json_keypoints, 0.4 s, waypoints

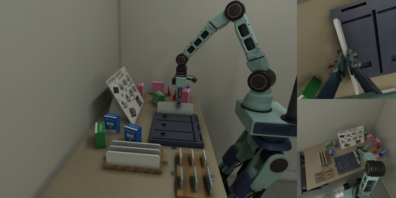R 421 -155 80, 1 0 -100, 0 100 0, 7. Base. Camera 477 1084 570, 10 -93 -35, -99 -11 2
{"arm": {"points": [420.6, -155.5, 200.0, 421.4, -168.7, 80.0, 421.5, -141.7, 80.0]}, "base": [0.0, 0.0, 0.000]}

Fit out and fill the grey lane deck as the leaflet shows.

{"arm": {"points": [421.0, -155.9, 189.0, 421.9, -165.5, 69.0, 422.0, -145.5, 69.1]}, "base": [0.0, -0.3, 0.000]}
